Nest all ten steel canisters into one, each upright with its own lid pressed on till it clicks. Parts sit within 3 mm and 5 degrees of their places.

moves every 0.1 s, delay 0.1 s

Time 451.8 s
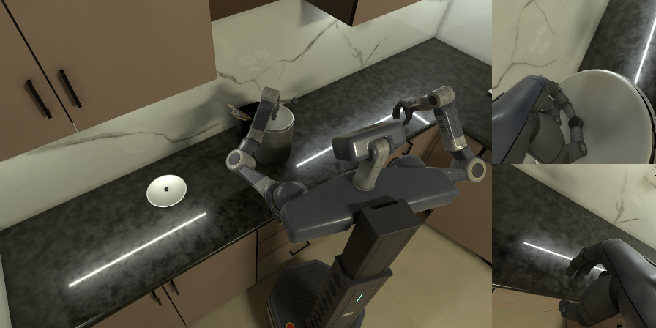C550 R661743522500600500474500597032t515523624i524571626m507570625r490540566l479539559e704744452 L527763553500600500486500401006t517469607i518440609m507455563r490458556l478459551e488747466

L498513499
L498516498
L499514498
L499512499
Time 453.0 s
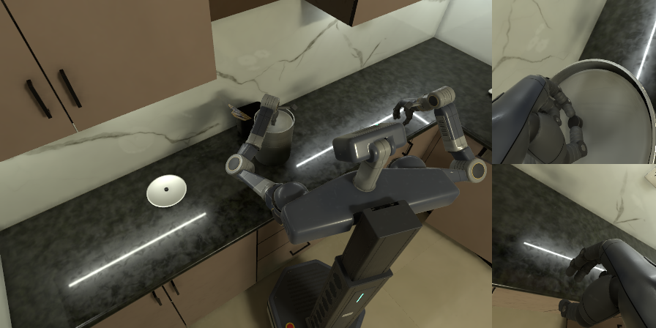C550 R661743522500600500474500597032t515523624i524571626m507570625r490540566l479539559e704744452 L527771553500600501486501401006t517469607i518439608m507455563r490458556l478459551e488752465

hold
hold
hold
L500499499
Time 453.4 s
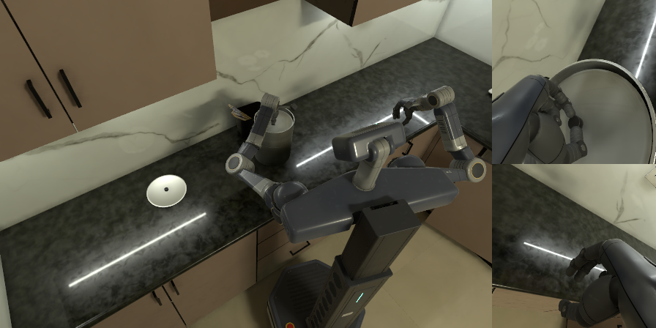C550 R661743522500600500474500597032t515523624i524571626m507570625r490540566l479539559e704744452 L527770553500600500486500401006t517469607i518440608m507455563r490458556l478459551e488752465

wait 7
Lt503480488i505521486r499499500l500499500
Lt501490495i502511495
L500500499t500501500i500501500r500501500l500501500
Lt500502500i500498500r501501500l500501500
Lt500503500i500497500
Lt500504500i500495499
Lt499509499i499490499m500501503r500501502l501500501
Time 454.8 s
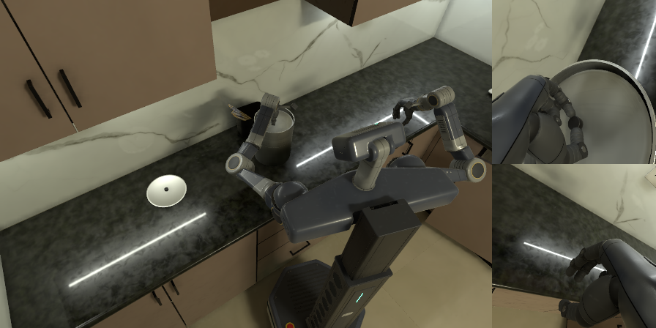C550 R661743522500600500474500597032t515523624i524571626m507570625r490540566l479539559e704744452 L527770553500600500486500401009t517471607i518438609m507455563r491458556l478459551e488752465

Lt498513501i498485499m500501507r499501504l500501503
Lt498510500m500502507r499501507
Lm500500506l500501506
Lt500501499m500500505r500500504l501501504
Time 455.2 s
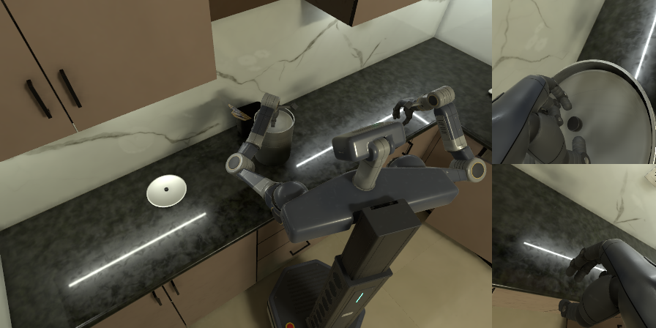C550 R661743522500600500474500597032t515523624i524571626m507570625r490540566l479539559e704744452 L527771553500600500486500401027t516483608i516424608m507457569r490460560l478460554e488752465

Lr500500502l501500503
Lr500500502l500500502
Lr500500502l500500502
hold
L499499498
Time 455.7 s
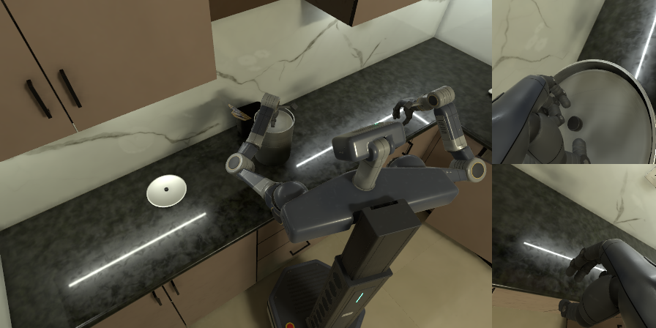C550 R661743522500600500474500597032t515523624i524571626m507570625r490540566l479539559e704744452 L527771553500600500486500401029t516484607i516422608m507457574r490460565l478461559e488752465

L499498498
L499491499
L499480499
L493474496500499500500
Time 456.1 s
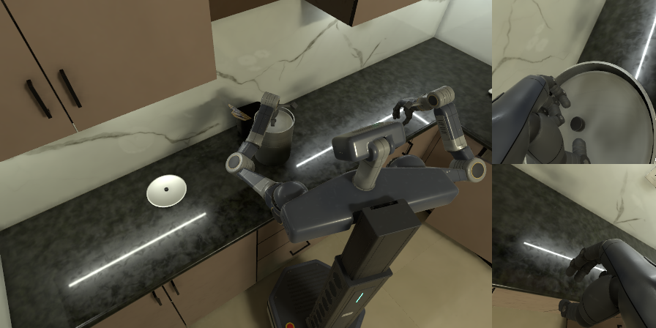C550 R661743522500600500474500597032t515523624i524571626m507570625r490540566l479539559e704744452 L527768553500600500486500401029t516484607i516422608m507457574r490460566l478461559e488751465

L483473491500497500500
L470481485500494500500
L457496479500491500500e476503480
L451507476500490500500e473510474
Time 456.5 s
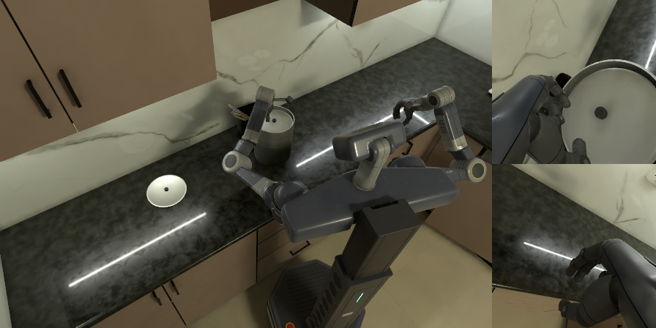C550 R661743522500600500474500597032t515523624i524571626m507570625r490540566l479539559e704744452 L517759549500600500493500400029t516484607i516422608m507457574r490460566l478461559e484746464

L450509476500490500500e477513474
L451509476500490500500e479512473
L451509476500490500500e480511471
L451509476500491500500
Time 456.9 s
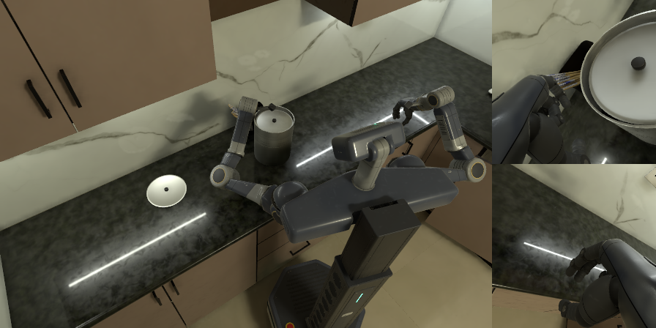C550 R661743522500600500474500597032t515523624i524571626m507570625r490540566l479539559e704744452 L495763538500600501509501400029t516484607i516422608m507457574r490460566l478461559e473751451

L451510476499491500500
L452512477499490500500
L453514477500490500500e489511472
L453516477500490500500e490510471
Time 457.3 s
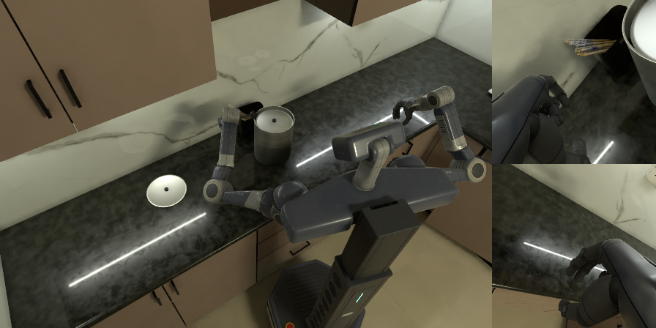C550 R661743522500600500474500597032t515523624i524571626m507570625r490540566l479539559e704744452 L474768528500600500524500403029t516484607i516422608m507457574r490460566l478461559e467757439

L453517477500490500500
L453518478500490500500
L454520478500490500500
L455521478500490500500
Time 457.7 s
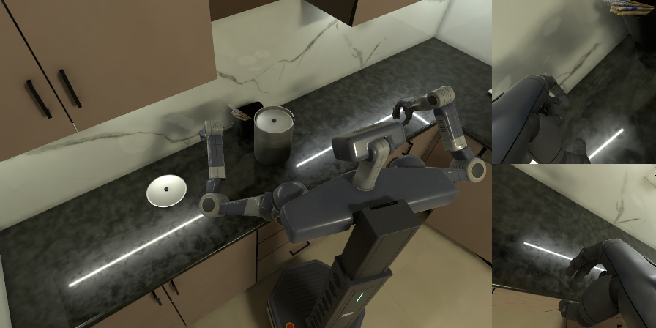C550 R661743522500600500474500597032t515523624i524571626m507570625r490540566l479539559e704744452 L453776518500600500538500408029t516484607i516422608m507457574r490460566l478461559e464762427

L455522478500490501500e499509481
L456524478500490501500e499507482
L457525478500490500500
L457525479500490500500
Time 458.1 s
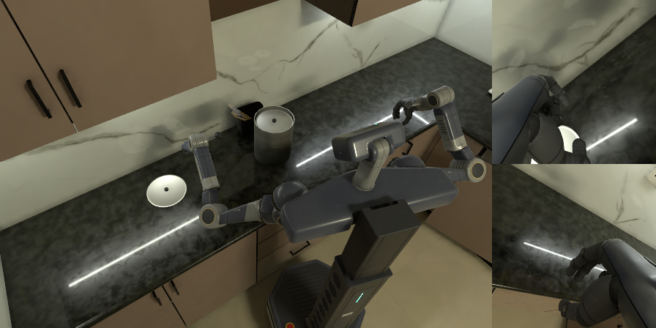C550 R661743522500600500474500597032t515523624i524571626m507570625r490540566l479539559e704744452 L433787509500600500552500415029t516484607i516422608m507457574r490460566l478461559e463767418

L457526479500490501500
L457527479500490501500
L458526479500490500500e500502495
L459525479500489500500e499499497
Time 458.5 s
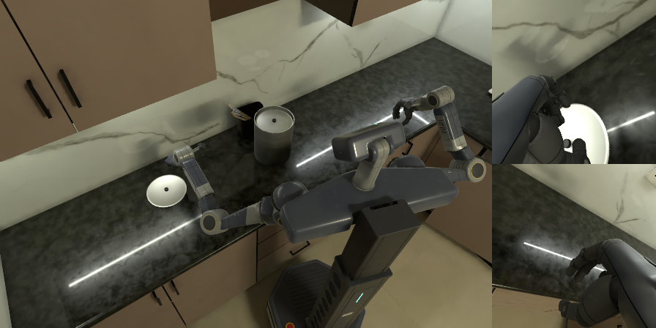C550 R661743522500600500474500597032t515523624i524571626m507570625r490540566l479539559e704744452 L414799500501600500565500424029t516484607i516422608m507457574r490460566l478461559e464771414

L460524481500489501500e500499501
L466526484500490501500e501500504
L474528487500491501500
L484526491500493501500
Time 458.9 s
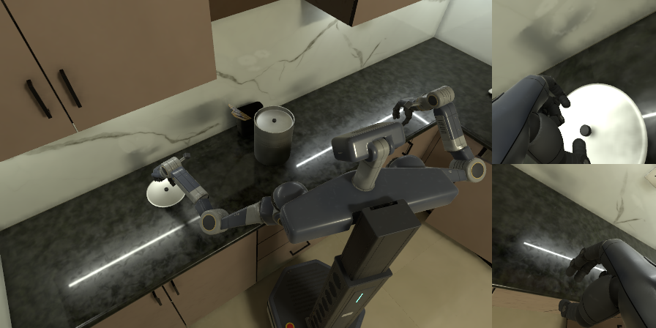C550 R661743522500600500474500597032t515523624i524571626m507570625r490540566l479539559e704744452 L397811492501600500576499435029t516484607i516422608m507457574r490460566l478461559e464770414

L493521496
L499512499501499501500
L500504500
L500500499500499500500
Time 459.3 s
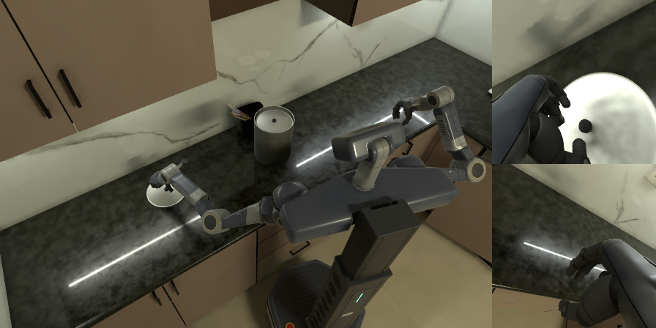C550 R661743522500600500474500597032t515523624i524571626m507570625r490540566l479539559e704744452 L394819491500600500579500438029t516484607i516422608m507457574r490460566l478461559e466772415

hold
Lt500499500i500501500
L501504499t501495500i501505500
L501512499
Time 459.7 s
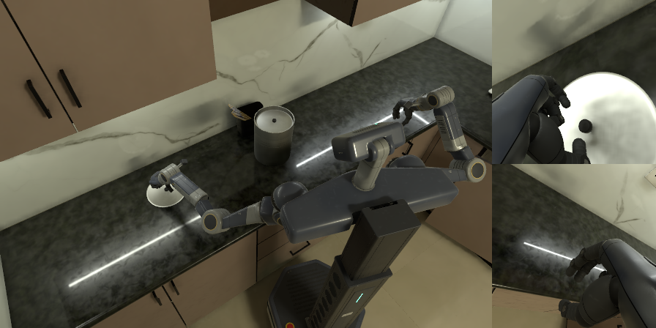C550 R661743522500600500474500597032t515523624i524571626m507570625r490540566l479539559e704744452 L394819491500600500579500439029t516483607i516422608m507457574r490460566l478461559e466772416

L501516500t501495500i501505500
L501514500i500505500
L501508499i500505500
L501502499t500499500i500505500
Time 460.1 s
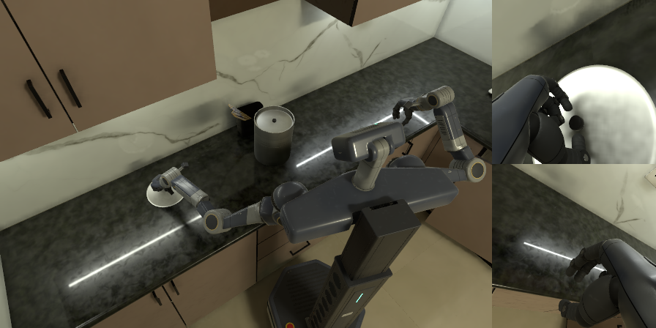C550 R661743522500600500474500597032t515523624i524571626m507570625r490540566l479539559e704744452 L394825491500600500579500439020t517478607i517429608m507457574r490460566l478461559e467774417

Lt500499500i501505500
Lt501497500i501505500
Lt501496500i501505500
Lt500496500i500505500
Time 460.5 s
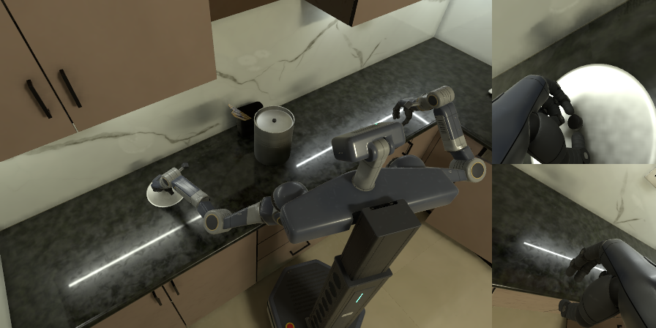C550 R661743522500600500474500597032t515523624i524571626m507570625r490540566l479539559e704744452 L394825491500600500579500439015t517476607i518435608m507457574r490460566l478461559e467774416

Lt500496499i500505500
Lt500496500i500503500
Lt500496500i500499500
Lt500496500
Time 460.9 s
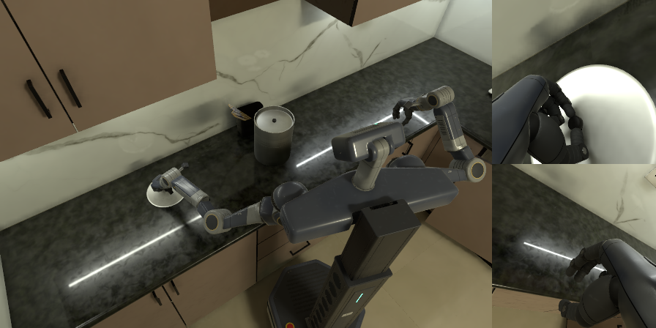C550 R661743522500600500474500597032t515523624i524571626m507570625r490540566l479539559e704744452 L394825491500600500579500439007t517470607i518439608m507457574r490460566l478461559e467774417

Lt500497498i501506497
Lt502489494i503514493m500500497r500500497l501500498
Lt502482490i504520488
Lt502481489i504520487m500500497r500500497l501500497
Lt502479488i504521487m500500497r500500497
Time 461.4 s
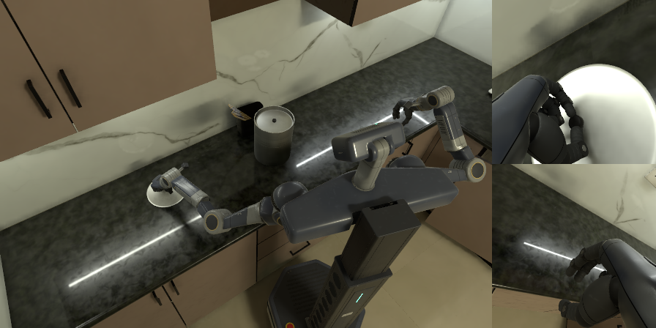C550 R661743522500600500474500597032t515523624i524571626m507570625r490540566l479539559e704744452 L394825491500600500579500439006t518469606i519440608m507457571r490460563l479461558e467774416

Lm500500497l501500498
L500500499m500500497r500500497l501500498
L500493499m500500497r500500497l500500498
L501482499
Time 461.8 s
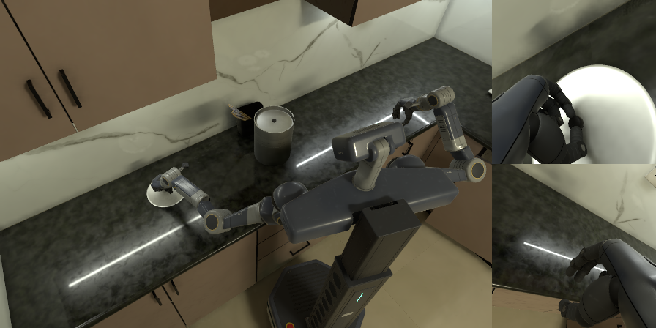C550 R661743522500600500474500597032t515523624i524571626m507570625r490540566l479539559e704744452 L394825491500600500579500439005t517469607i518440609m507456568r490460561l479461555e467774417

L506470503500502500500i505521485m500500497r500499497l500500498
L515464506500504500500e495492494
L525462510500506500500e496494493
L532463514500508500500m500499498r500499499l500499499e497496496
